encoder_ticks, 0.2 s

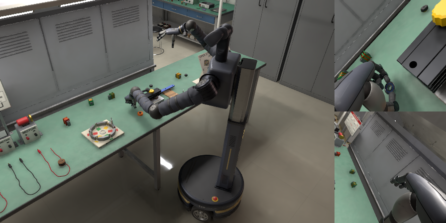R joints 79 57 -36 128 62 -91 39, 499 -222 1245, 42 1 -91, 87 27 41, 96, tips 15 -12 123, 21 106 124, 4 106 125, -13 107 122, -28 104 102. L joints 56 16 -64 63 52 -49 3, 661 29 809, 2 0 -100, -78 63 -2, 14, tips 17 -26 107, 17 -65 108, 6 -44 66, -10 -40 59, -21 -40 53. Torso joints 704. Base. Camera -210 1504 1997, 30 -75 -59, -93 -38 1
2944,2693,1641,3508,2756,1011,2497,96,15,-12,123,21,106,124,4,106,125,-13,107,122,-28,104,102,2680,2227,1317,2770,2639,1485,2080,14,17,-26,107,17,-65,108,6,-44,66,-10,-40,59,-21,-40,53,704,0,0,2048

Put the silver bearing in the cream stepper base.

2948,2690,1640,3507,2757,1007,2498,96,15,-12,123,21,106,124,4,106,125,-13,107,122,-28,104,102,2658,2313,1324,2906,2550,1498,2203,0,17,-34,104,19,-56,104,6,-44,64,-10,-40,58,-21,-40,53,702,0,0,2048
